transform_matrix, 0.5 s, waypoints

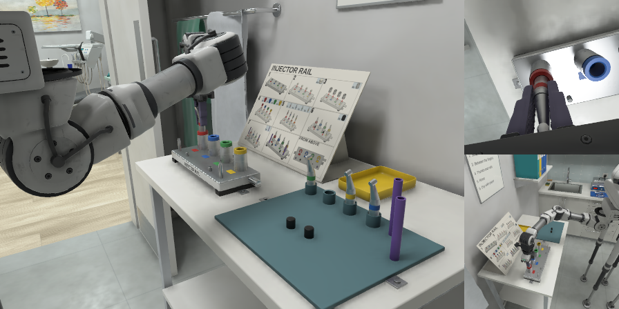R 738 379 115, 0 0 -100, -17 -99 0, 17. Base. Camera 155 -544 370, 57 76 -32, 79 -61 -5
matrix: 0.986 -0.166 0.004 0.738 -0.166 -0.986 -0.004 0.379 0.004 0.004 -1.000 0.115; gripper: 0.017
base: 0.000 0.000 0.000

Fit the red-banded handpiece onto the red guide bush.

matrix: 0.986 -0.167 0.004 0.738 -0.167 -0.986 -0.004 0.379 0.004 0.004 -1.000 0.102; gripper: 0.010
